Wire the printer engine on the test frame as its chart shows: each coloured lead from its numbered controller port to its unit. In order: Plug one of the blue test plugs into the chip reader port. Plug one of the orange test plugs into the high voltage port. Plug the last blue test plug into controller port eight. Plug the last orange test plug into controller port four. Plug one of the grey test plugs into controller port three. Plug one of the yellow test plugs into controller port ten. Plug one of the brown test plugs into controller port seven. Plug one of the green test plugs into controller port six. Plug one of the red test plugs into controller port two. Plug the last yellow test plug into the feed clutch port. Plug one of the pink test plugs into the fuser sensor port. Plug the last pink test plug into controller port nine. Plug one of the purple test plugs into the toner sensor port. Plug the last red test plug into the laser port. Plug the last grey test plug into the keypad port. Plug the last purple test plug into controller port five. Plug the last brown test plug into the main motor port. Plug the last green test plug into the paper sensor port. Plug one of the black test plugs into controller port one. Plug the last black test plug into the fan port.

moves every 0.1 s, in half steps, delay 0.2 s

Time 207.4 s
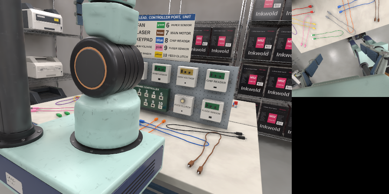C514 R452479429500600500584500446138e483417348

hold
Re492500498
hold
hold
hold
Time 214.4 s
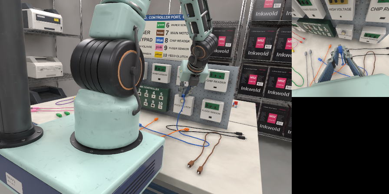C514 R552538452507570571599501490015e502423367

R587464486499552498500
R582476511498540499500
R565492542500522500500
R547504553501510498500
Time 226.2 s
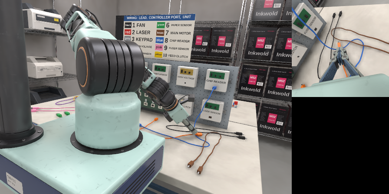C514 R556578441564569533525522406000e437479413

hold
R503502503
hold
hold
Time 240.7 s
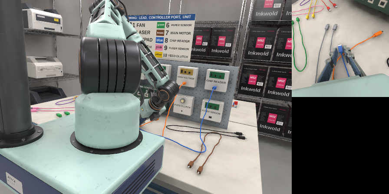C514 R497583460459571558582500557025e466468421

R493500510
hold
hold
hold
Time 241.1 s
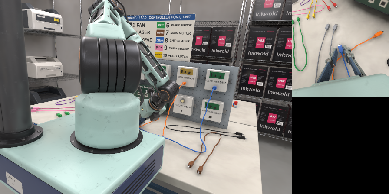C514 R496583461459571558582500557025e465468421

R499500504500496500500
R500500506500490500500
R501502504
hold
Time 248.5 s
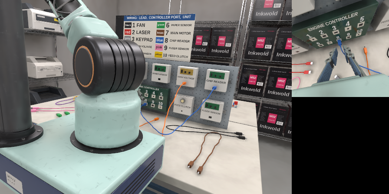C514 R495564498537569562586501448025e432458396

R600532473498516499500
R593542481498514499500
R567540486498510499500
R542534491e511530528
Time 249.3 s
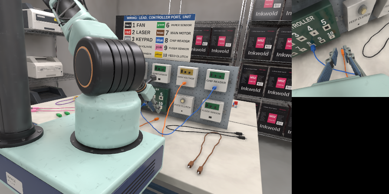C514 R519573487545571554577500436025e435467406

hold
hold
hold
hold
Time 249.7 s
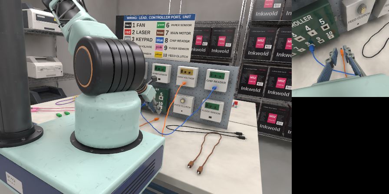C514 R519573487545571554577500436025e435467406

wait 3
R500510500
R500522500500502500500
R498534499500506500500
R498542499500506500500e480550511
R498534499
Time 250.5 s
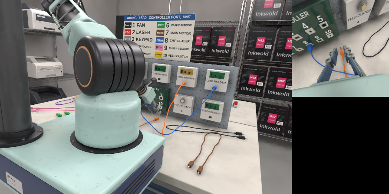C514 R519577487547571553575500434025e434471407

R500522500
hold
R500504500
hold
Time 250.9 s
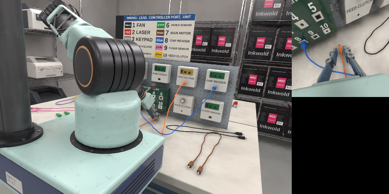C514 R519583487547571553575500434025e431478409

hold
R500498500500500500475
hold
hold
hold
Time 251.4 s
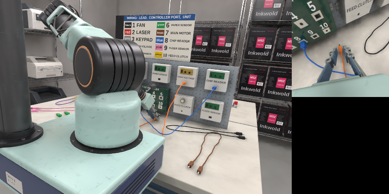C514 R519583487547571553575500434025e431478409

hold
hold
hold
hold
hold
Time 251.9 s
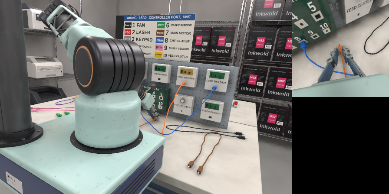C514 R519583487547571553575500434012e431478409

hold
R500498500
R498486499
R496468499
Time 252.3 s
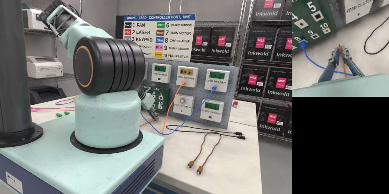C514 R519583487547571553575500434011e431478409

R494442498500496500500
R488422499500492500500
R470412497499486502500
R451414498500482500500
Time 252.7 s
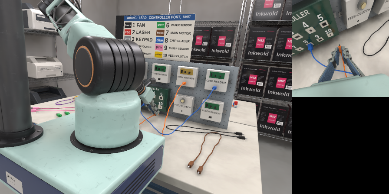C514 R517571487545571554577500436011e433466404

R434436506500478500500e509430446
R429462521500480500500e511454464
R468488547500486500500
R509504563500492500500
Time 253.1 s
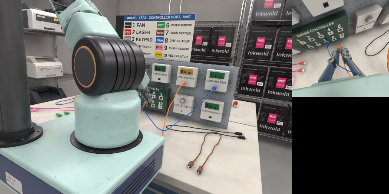C514 R504556488537571561585500448011e436451393

R526510555
R519506535
R509502519
R505502510500498500500
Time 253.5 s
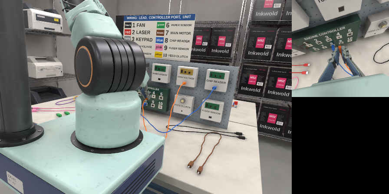C514 R507557499535571562587500451011e444452400

hold
hold
hold
hold
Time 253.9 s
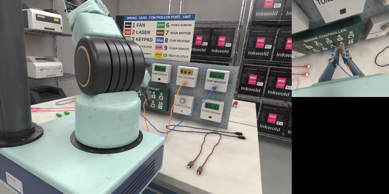C514 R507558500534571562588500452011e445452401

R511498505502502501500
R522494511504504501500
R519496512504502501500
R511498512
R505498510
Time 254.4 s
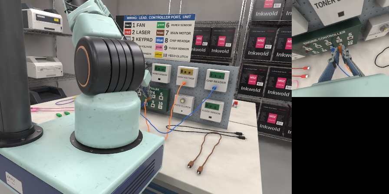C514 R510557502535570562587501450011e445453403

R504500509
R504500509
R505500510
R508500515
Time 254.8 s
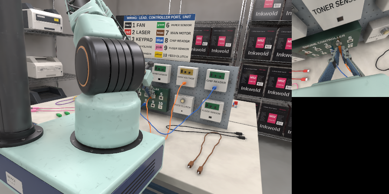C514 R512557504535570563587501451011e447453404

R511498520
R513500520
R513500520
R510500517
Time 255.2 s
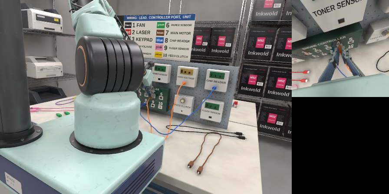C514 R512557505535570562587501450011e452452405

hold
R506500508
R503500505
R502500501
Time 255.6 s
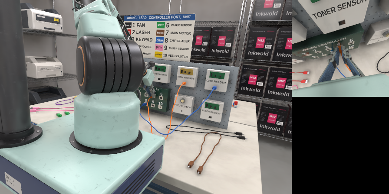C514 R513557506534571562587501451011e453452405

R500500500
R501500498
hold
hold
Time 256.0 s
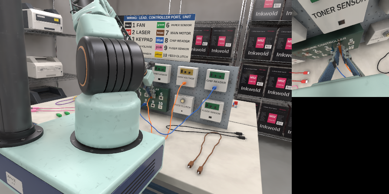C514 R513557506534570563587502451011e449453405

R501498498500500500518
hold
hold
hold
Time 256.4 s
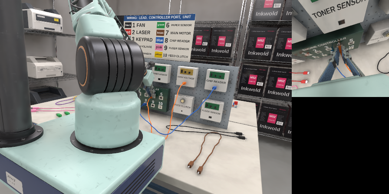C514 R513557506534570563587502451016e449453405

hold
hold
R495498494
R490492483
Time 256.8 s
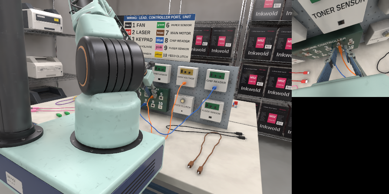C514 R513557506534570563587502451029e449453405

R480482463
R467470442
R460464430499492498500e463462435
R461464433498478499500
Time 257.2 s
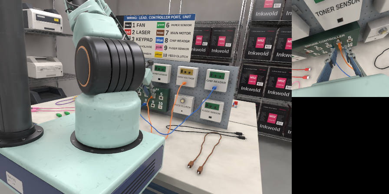C514 R508553498534570563587502451029e443449398

R455490447498464501500
R439534468498452499500
R425564485498444499500e457560527
R423574492498442499500e477562543
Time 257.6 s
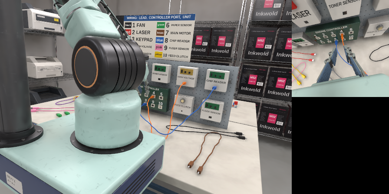C514 R497551486517570569597501475029e435449390

R433572493498448499500e490560547
R439566495500454500500
R449554496499468502500
R468538495499484502500
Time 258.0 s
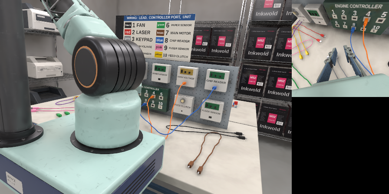C514 R482567485490570570599500514029e430462399

R482524497
R492514500
R496506499
hold
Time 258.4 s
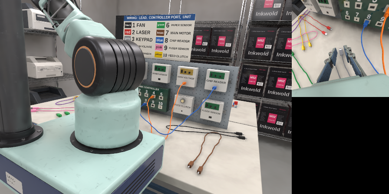C514 R477573484485570569598500521029e429467401

hold
R500500500
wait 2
R499510502
R498522501
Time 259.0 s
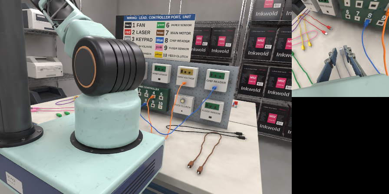C514 R476573484485571569598500521029e429467401

R498534501
R498542501501502498500
R499534502
R500524500
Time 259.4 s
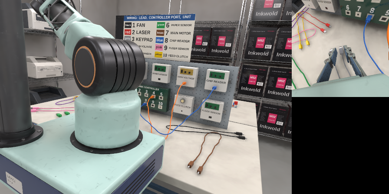C514 R476580485485571569598500521029e428473404

hold
R500502500
hold
hold
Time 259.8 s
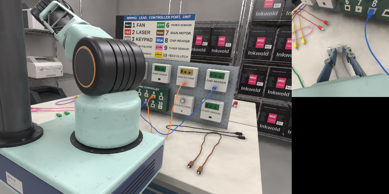C514 R476583485486570570598500520029e427476404

R500500500498500499471
hold
hold
hold
hold
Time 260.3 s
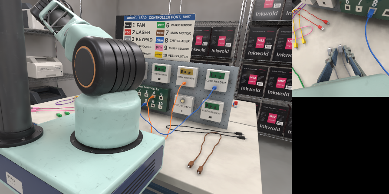C514 R476583485486571569598500520016e427475404

hold
R500492500
R500478500
R502460501500502500500
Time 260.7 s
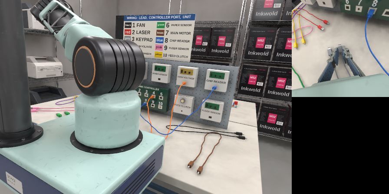C514 R476583485486571569598500520015e427475404

R504442501500508500500
R507430504500522500500
R512426508498540499500
R527426514498552499500
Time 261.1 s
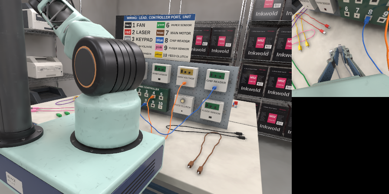C514 R477572485489571570599500515015e428464398

R543436523498556499500
R554454537500556500500
R556476550500554500500
R550492558501542498500
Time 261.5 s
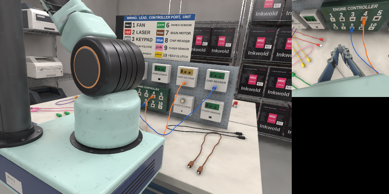C514 R484558489516572568597500477015e433449389

R540502562501524498500
R531506553500510500500
R524506540
R516504525
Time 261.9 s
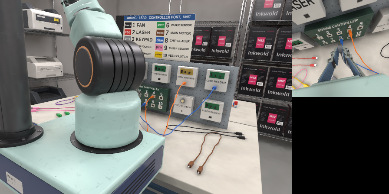C514 R494556502534572561588499452015e448447399

R506504514
hold
R499500502
hold
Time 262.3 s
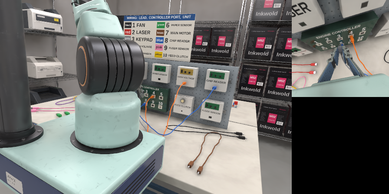C514 R497558506534572561588500452015e451448402

hold
R513498506504500499500
R523496513506500500500
R519496514504500499500
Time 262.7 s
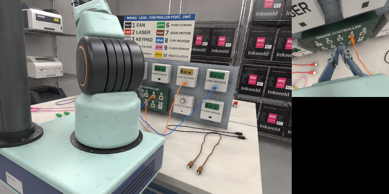C514 R498557507534571562588500452015e450450402

R511498514
R507500510
R504500507
R504500507
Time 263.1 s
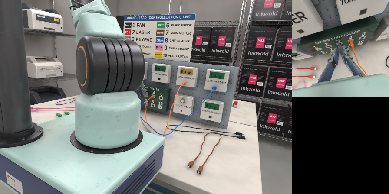C514 R501557510534570563588501452015e450451404

R505500510
R508500515
R511500520
R511500520
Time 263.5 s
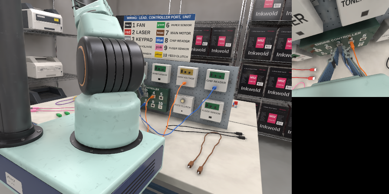C514 R502557511534570563588500452015e453451405

R511500520
R508500517
hold
R504500509
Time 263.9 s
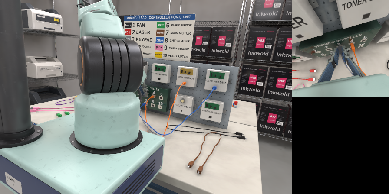C514 R502557513534571562588500452015e457450406

R501500504
R499500502
R498500499
hold
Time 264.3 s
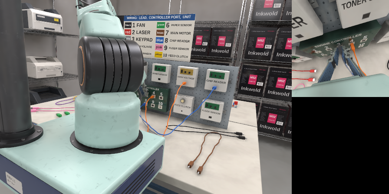C514 R502557512534570563588501452015e455451406

hold
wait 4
R496500499
hold
hold
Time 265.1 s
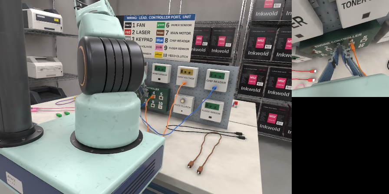C514 R502557512534570563588501452015e453452406

R496500499500500500515
hold
hold
hold
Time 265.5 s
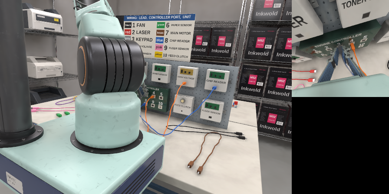C514 R502557512534570563588501452024e453452406

hold
hold
R497496495
R494492486
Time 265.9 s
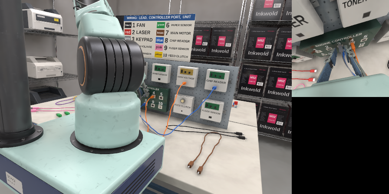C514 R502557512534570563588501452030e453452406

R484484468
R475478451
R466474438495500503500
R463476433486500506500e565424450
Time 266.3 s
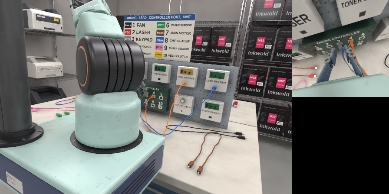C514 R498554506534570563588501452030e447448400

R466476432478502510500e613418456
R462480429471502514500e626432462
R458480429468500518500e610450465
R462486437470498516500e579470473
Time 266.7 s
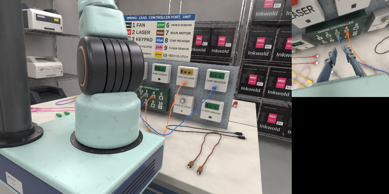C514 R490549491529580552587500451030e465433390

R469492449475498514500e553482482
R478496462485500510500e533490487
R486496477493500504500
hold
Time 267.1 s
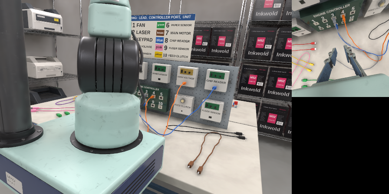C514 R484546479521590538587500452030e477428385

hold
hold
R500500500
hold
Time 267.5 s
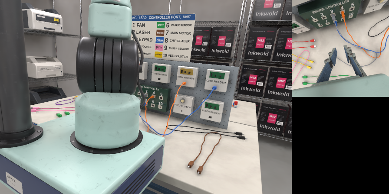C514 R483546478521590537588500452030e478428384

hold
B500501500
B500504500
B500509500
B500513500
B500517500
